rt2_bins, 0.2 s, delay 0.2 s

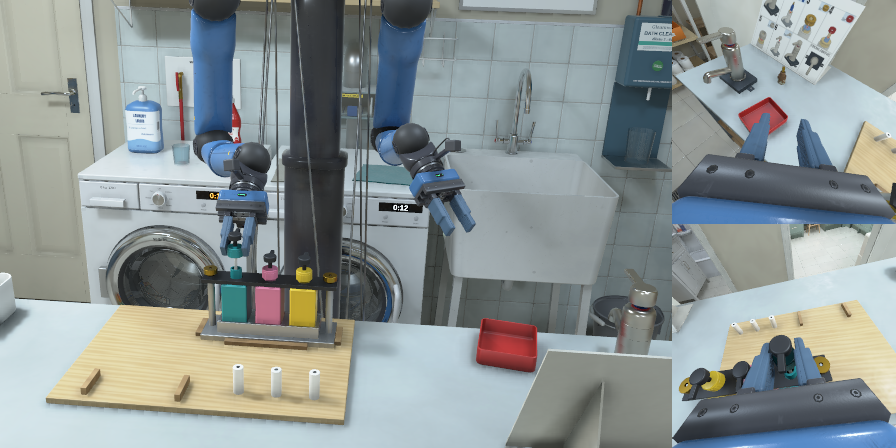R 499 -87 196, 84 1 -54, 0 -100 -1, 30. L 412 337 232, 69 44 -57, 53 -85 -1, 39. Base. Camera 1687 179 698, -93 -6 -35, -8 100 3

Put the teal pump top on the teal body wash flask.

0 128 128 125 128 128 128 255 128 128 128 128 128 128 149 128 128 128
